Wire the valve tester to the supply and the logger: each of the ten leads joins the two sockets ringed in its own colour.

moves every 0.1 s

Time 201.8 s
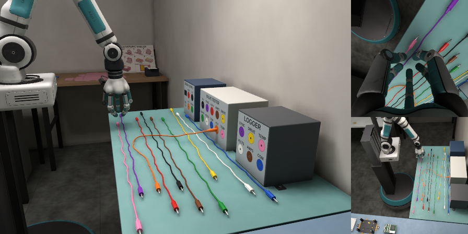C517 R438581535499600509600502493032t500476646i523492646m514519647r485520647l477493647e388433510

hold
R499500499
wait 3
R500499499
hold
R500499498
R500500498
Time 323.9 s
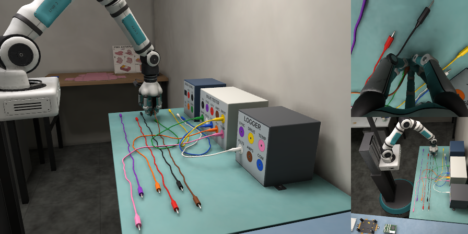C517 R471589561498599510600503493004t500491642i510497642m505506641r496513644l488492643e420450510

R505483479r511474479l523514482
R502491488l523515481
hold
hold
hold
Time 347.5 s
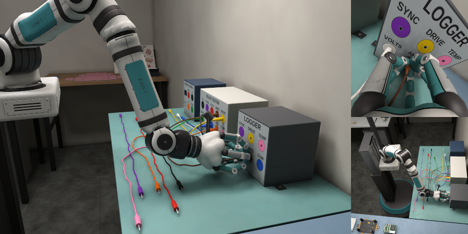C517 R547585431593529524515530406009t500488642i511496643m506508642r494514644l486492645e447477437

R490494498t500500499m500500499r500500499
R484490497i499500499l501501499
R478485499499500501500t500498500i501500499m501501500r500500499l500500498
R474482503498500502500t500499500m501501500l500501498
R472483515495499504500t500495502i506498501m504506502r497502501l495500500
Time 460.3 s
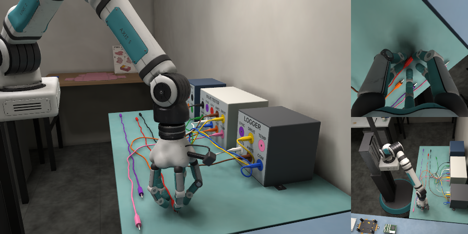C517 R498594390502600490400503507032t500476646i523493647m514519646r486519646l477493647e434461435

R499504500
R499503500t500501500i498501500m499499500r501499500l502501500
R499501499t500505500i495502500m498496500r503496500l505502500
R499500499
R499500498t500505500i495502500m497496500r503496500l506501500
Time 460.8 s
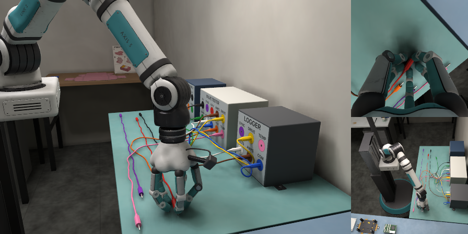C517 R498595389503599490400504507025t500480647i520494647m512517647r488517647l480494647e434462435

R499500498t500505500i494502500m497496500r500500499l501500499
Rt500501499i496501498m498498498r502496498l505502497
hold
R498498501m500500499l504502498
R499495501
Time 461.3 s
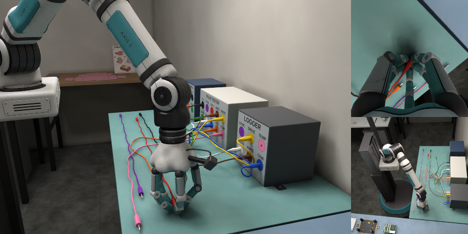C517 R498595389503599490400503507020t500482646i517494646m510513645r489516646l482493646e434462434

R499495501r501497499
hold
hold
hold
R499496500
R499493501t500506498i491503495m495494496r506491495l510504495
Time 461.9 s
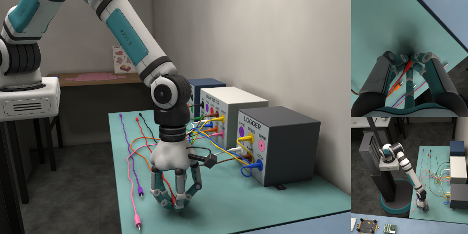C517 R498594389503599490400503507020t500482646i517494646m510514645r489516647l482493646e434461435

R498487504t500513493i480506488m489485489r512482487l521508487
R497482509t500520487i471510478m484478480r518474478l530511478
R494480517m487482483l526512479
R493481522t500513491m488484485r513478482l525513480
R495488515r512478482
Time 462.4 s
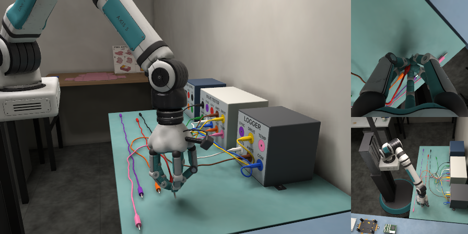C517 R497585395503599490400504507006t500490642i512496644m506507641r495512643l488493644e430454440

R498495506
hold
hold
hold
R499495505499498498500
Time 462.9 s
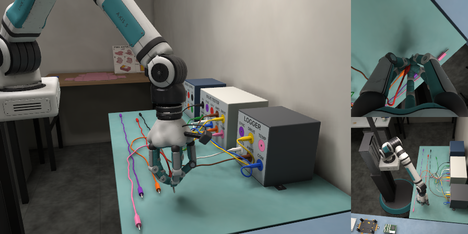C517 R496584397503599490400503507006t500490642i512496644m506507641r495512643l488493644e429453440

R501491512498495496500
R502484523497490493500
R503479533496485491500
R504476541494482489500r511477482
R504477545494481487500
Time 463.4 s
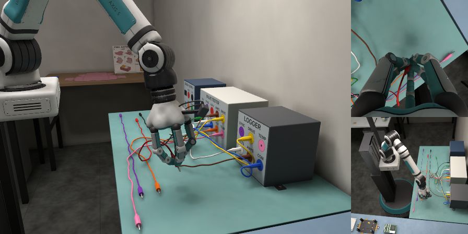C517 R499576410519597485403517484006t500490642i512496644m506507641r495512643l488493644e421443450

R503479547494480487500
R503481547493480488500i475510479l524514480
R504484548493480488500
R504486549494480489500
R504488550494479489500
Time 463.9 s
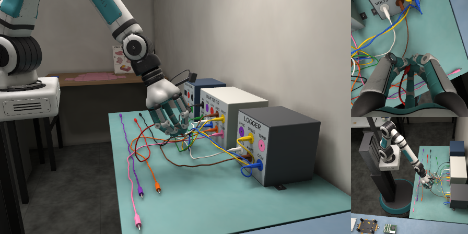C517 R502566436546588486422533447006t500490642i512496644m505507641r495512643l488493644e408434463

R506491550493479489500
R507493551494480489500
R508495552494481489500
R509498552494480489500
R510501551494480489500t500512492r510477482
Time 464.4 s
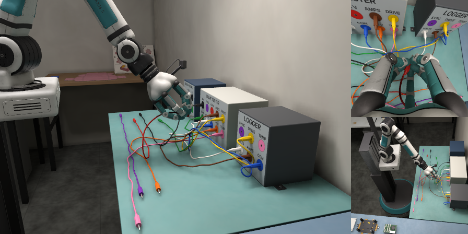C517 R507562464566575497455536419006t500490642i512496644m505507641r495512643l488493644e406433470

R512503550495481488500
R514504549495483488500
R516507547494483489500
R518509545494484488500
R518511541495486488500
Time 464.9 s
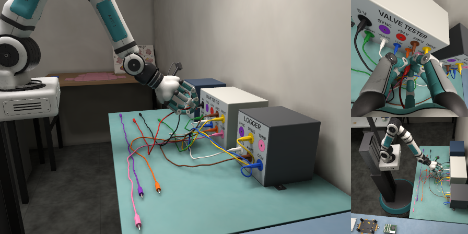C517 R515565491579559512491531405006t500490642i512496644m505507641r495512643l488493644e417438477

R517512536496488490500
R514509526498492492500
R509505515499495495500
R503502506
R500500501500499499500i475511478r509477483l524515480
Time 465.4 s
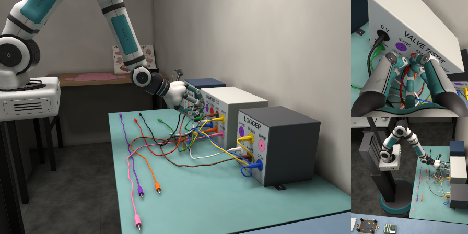C517 R522569503584550521508527404006t500490642i512496644m505507641r494512643l488493644e427445482

hold
hold
hold
hold
hold
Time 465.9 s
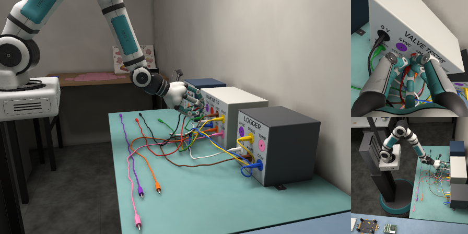C517 R522569503584550521508527404006t500490642i512496644m505508641r494512643l488493644e427445482

R500499498
hold
hold
hold
hold
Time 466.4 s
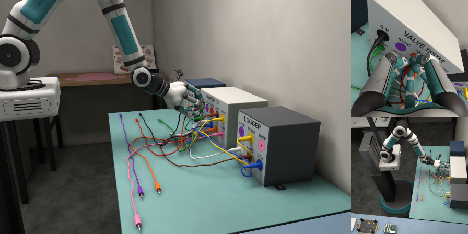C517 R522569503584550521508527404006t500490642i512496644m505508641r494512643l488493644e427445482

R502499497499500505500
R504499494498500509500t501511493i475511477r509476483l524516480
R505498493497500511500
R505499493497500511500
R505501495498500507500
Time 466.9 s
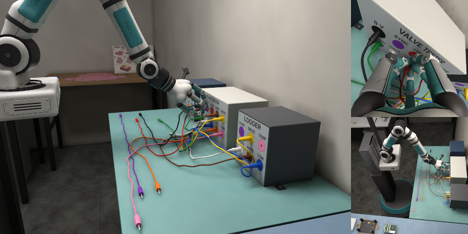C517 R524569501577561519505524403006t500490642i512496643m505508641r494512643l488493644e424443480

R504504497
R503504499
R502502499
R501502499
R501502499
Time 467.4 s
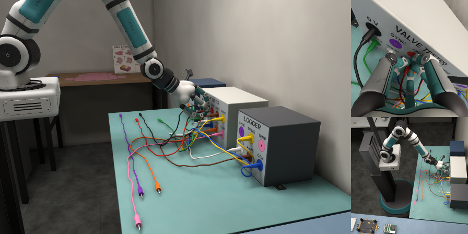C517 R526572500574564518504523403006t500490642i512496643m505508641r494512643l488493644e426444480

R502500499
R502498500
R503499501
R503499500t501511493i474512476m489484486l524517479
hold
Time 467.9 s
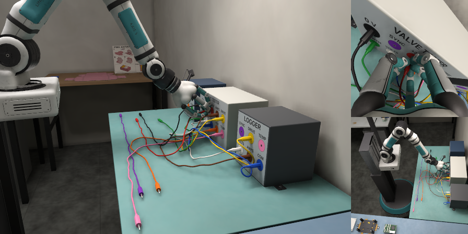C517 R527572500574564518504523403006t500490642i511496643m505508641r494512644l488493644e427445480

R501499500
hold
hold
R500500499502500493500t501517488i468513466m484477477r514469473l531519469
R499501499503500487500t501518487i466514464m483476475r515468470l533520467
R498501499504500484500i466514463m483475474l533520466
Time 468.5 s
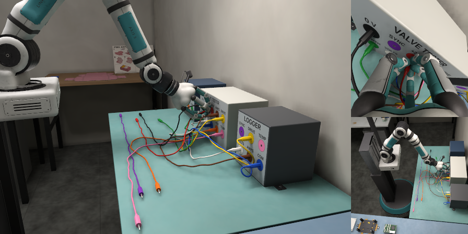C517 R527572500580557520506525403006t500490642i511496643m505508641r494512643l488493644e429447480

R498500499504500483500i466514462
R498499499504500483500t501518487r515468470
R498498499504500484500t501518487
R498499499505499484500
R500501499504499485500t501517487i471509472r515467469l532520466
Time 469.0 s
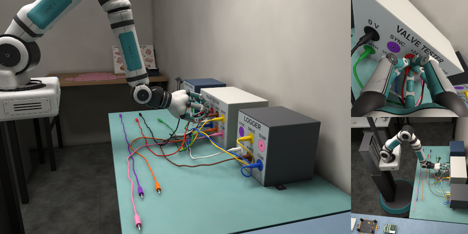C517 R527572500593530523514529406005t500491641i508498641m504508641r495512643l488494643e439456481

R501498499501500495500t500521483i470509471m482474472r519469467l534515467
R503496500498501507500
R504495500497500512500
R506496501498500511500
R507498501499500505500
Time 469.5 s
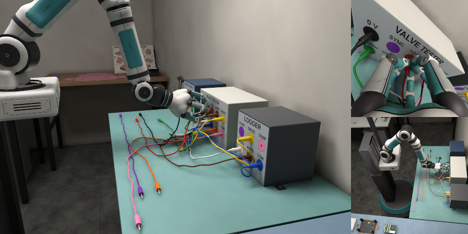C517 R528572501590537523512529405005t500491641i508498641m504508641r495512643l489493643e436453481

R506499501501500497500
R509500501502500492500
R512500502502500491500
R512500502502500494500
R513499502501500497500
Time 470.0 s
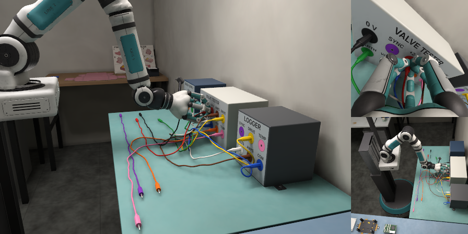C517 R529572501593529524515530406004t500491641i508498641m504508640r495512643l489493643e440457481

R516499503
R518500504
R515500503i471509472r519469470l533516469
hold
hold
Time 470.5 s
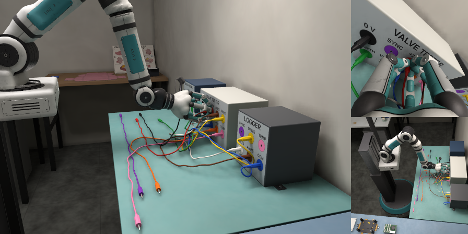C517 R530572501593529524515530406004t500491641i507498641m504508640r495512643l489493643e441457482

R507500501
R501499499
R499500499500500500500
R498500499m483474473r519469468l533516468
hold
hold
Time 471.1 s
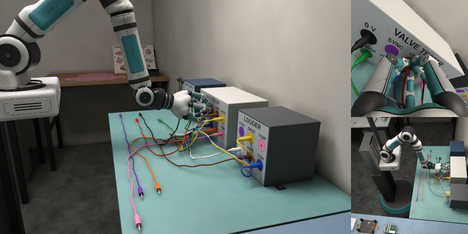C517 R530572501593529523515530406004t500491641i508498641m505508641r495512643l489493643e440457481

R499499499
Rt500520484m483475473r518469469
Rt500513490i479506482m488482483r513476479l525513479
Rt500498500i498500497m499498498r501493495l506505495
R497498498t500487505i513495505m508510506r492506503l490500503
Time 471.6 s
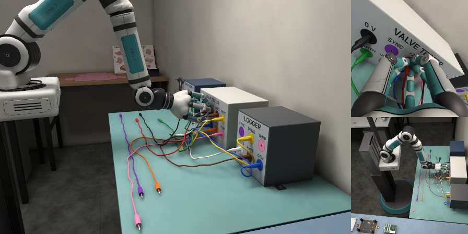C517 R529572501593529523515530406007t500489642i510497642m506508641r494513643l488492644e440457481

R495497498t500486505i514496505m509512506r490508504l488500504
R490495497t500489504i511497504r490508504l488500503
R486491496r495504502l493500502
R482486495499500501500r499501500l498500500
R478483496497499501500
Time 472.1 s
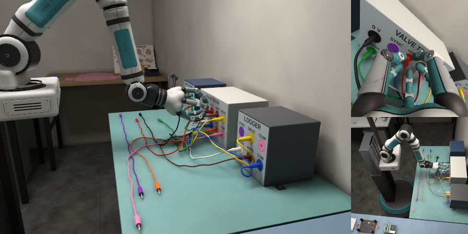C517 R523567499593530523515529405032t500476646i522493646m514519647r485520647l476492647e436452480

R475484501492498503500
R475487506487496506500l501500500
R476491511483493508500
R476495515481491509500
R478498518480489510500
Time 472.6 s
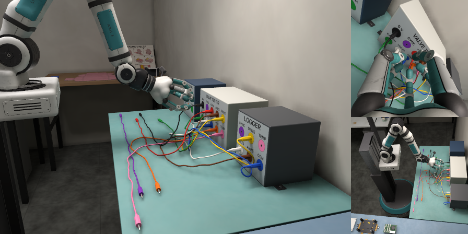C517 R509563505585548523524503403032t500476646i522493646m514519647r485520647l477492647e419440481

R480500519481488511500
R482501521482487511500
R484503522482485510500
R485505522483484510500
R487506522485484511500
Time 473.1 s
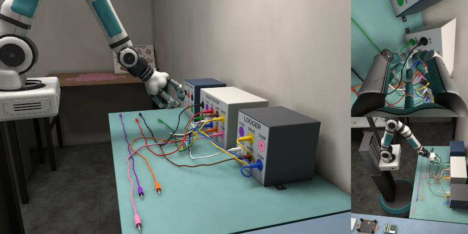C517 R500566517567571523551479416032t500476646i522493646m514519647r485520647l477492647e408435483

R489506522485483511500
R490507521486482510500
R490508521487481510500
R491509521487481510500
R491509521487481510500
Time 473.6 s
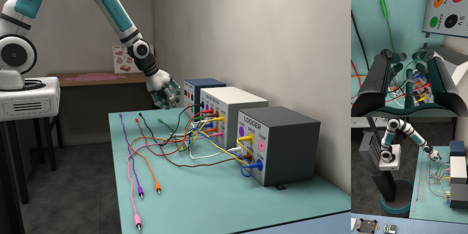C517 R495570527547586522577472443032t500476646i522493646m514519647r485520647l477492647e409436487

R491510522488480510500
R492510522490480511500
R492510521491481512500
R492510520491481512500
R492511519492480513500
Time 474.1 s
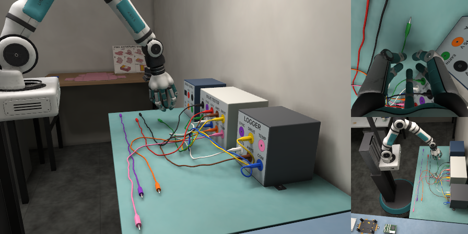C517 R489577540517597514598485484032t500476646i522493646m514519647r485520647l477492647e416441495

R492511517494482514500
R493509514496484513500
R495506510498488509500
R496504506499493506500
R497501502499497503500
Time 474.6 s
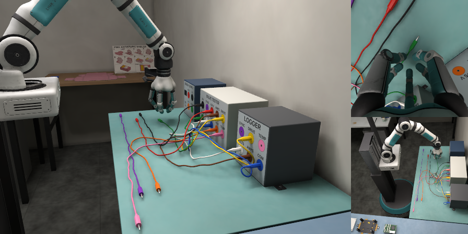C517 R486582547496599510600503507032t500476646i522493646m514519647r485520647l477492647e424449502

R499499499500499501500
hold
hold
hold
R498504503500499500500
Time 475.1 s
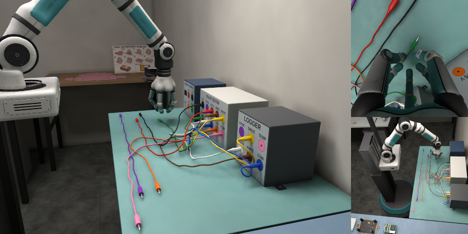C517 R486582547496599510600503508032t500476646i522493646m514519647r485520647l477492647e425449502

R495511507500498500500
R492518513500496500500
R491522516500495500500
R492521513
R495516507500498499500
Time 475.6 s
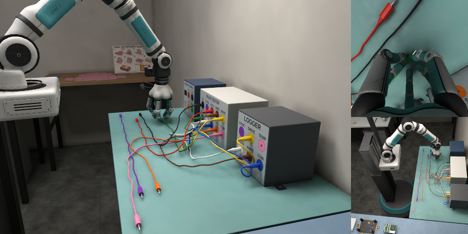C517 R482592554495599509599503514032t500476646i522493646m514519647r485520647l477492647e428454508

R497510503
R498507500
R499505499
R499503499t500502500i498500500m499499500r501499500l502501500
R499501500t500505500i496501500m497496500r503496500l505502500
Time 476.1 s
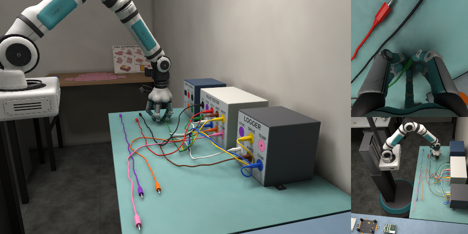C517 R481595555496599509599503515031t500477647i522493646m514519647r486519647l478493647e429457510

R498501501
R498501501t500505500i496501501m497496500r503496500l501500500
R498501501t500504500i496501500m497496500r503496500
Ri495501500r501499500
R499501500t500501499i498500499m498498498r502497498l506502498
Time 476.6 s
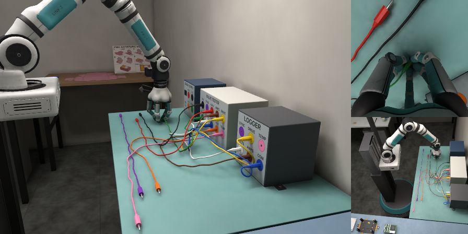C517 R481595556496599509599503515019t500484647i517495647m509513647r488516648l478493648e428457510

R499498499m499499498
R499496498i499500499r502497498
R499495499
hold
hold
hold
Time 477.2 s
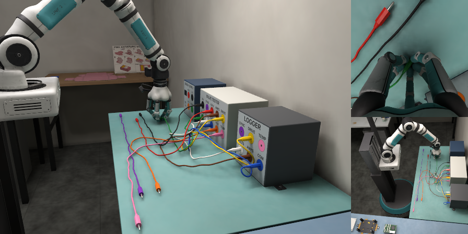C517 R481594556496600509599503515017t500484646i517494646m509513645r490516646l481493647e428456510

R500497498t500502499i496501498m499497499r502495497l506503497
R500493498t500509495i486505492m493489493r508486491l516506491
R501488495t500517490i476508483m486481484r514478483l526509482
R503483491t500518488i471510478m485479481r516475479l530511477
R507480484i477508482m486482483r513477481l526512479
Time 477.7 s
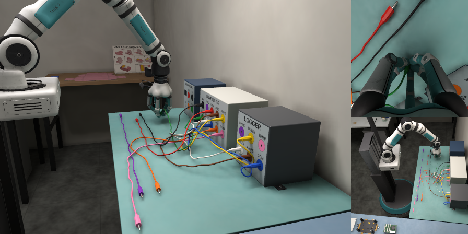C517 R482588553496600509599503515006t500490642i512496644m506507642r495512643l487493644e426453508

R509481479t500510494i483506488m490488490r508482488l518510487
R507488485t500508495i485505490m491489491r507484490l516510489
hold
Rr507483489
hold
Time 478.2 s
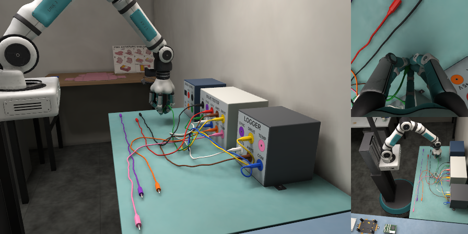C517 R484585549496600509599503515006t500489642i512496644m506507642r495513644l487493644e425451504

hold
R499496499501503499500
R498493499503507498500
R497488499505512496500
R496485498507517495500
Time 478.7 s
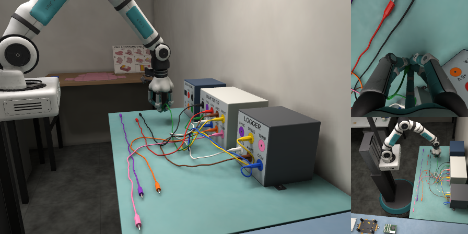C517 R484581549502599514600498501006t500489642i512496644m506507642r495513644l487493644e423448502

R496483499509520494500m491490491r506482489l516511489
R497484500510522493500
R499485501510522493500
R500486501510522493500t500510494i484506489m490488490r507481487l518512487
R502487502510521492500t500508495i486505490m491490491r506482488l516511488
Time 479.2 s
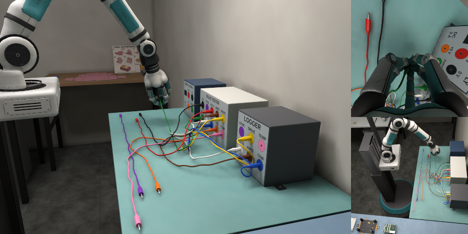C517 R484573550523593527591489460006t500489643i512496644m506507642r494512644l486494645e413440496

R503489504510521491500t500509494i484506489m490489490r507481487l518512487
R505491505511521491500t500508495i486505490m491490491r506482488l516511488
R508494505512520490500t500510494i484506489m490489490r506480487l518512487
R511497505512519490500t500508495i486505490m491490491r505481488l516512488
R512500506513519491500t500511493i483506487m489487488r507479485l519513485
